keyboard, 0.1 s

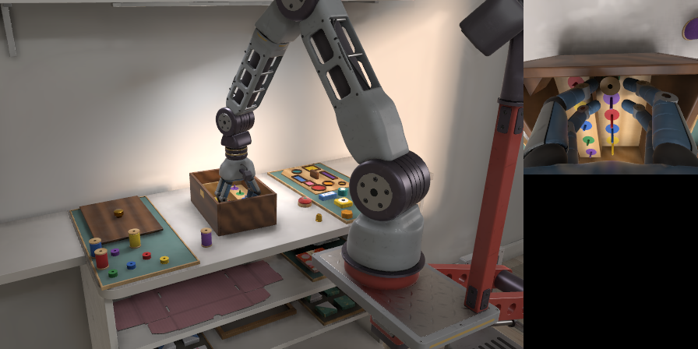R -65 555 1215, 1 100 1, -91 2 -41, 34, tips 18 -25 147, 18 26 147, -18 24 146, -18 -24 146. Base. Camera 601, 0 35 94, 100 0 0

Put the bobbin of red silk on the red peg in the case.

> r3
